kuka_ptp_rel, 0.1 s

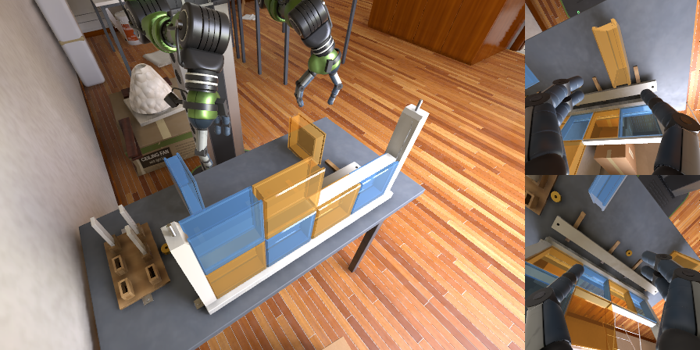R joints -3 8 99 -24 -85 -134, 534 -229 304, -10 8 -99, -70 71 12, 82, tips 0 -50 145, 12 49 147, -12 49 147. L joints -19 -2 102 -33 -92 -96, 462 137 252, 2 -14 -99, 39 91 -12, 81, tips 0 49 145, 12 -48 147, -12 -49 147. Torso joints 835. Base. Camera 989 -372 706, -58 34 -74, 53 85 -3

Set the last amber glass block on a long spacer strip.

R: GRIP(82.2)
L: GRIP(81.1)
SET_base({forward -7.3, left 20.8, turn_left 0.02})
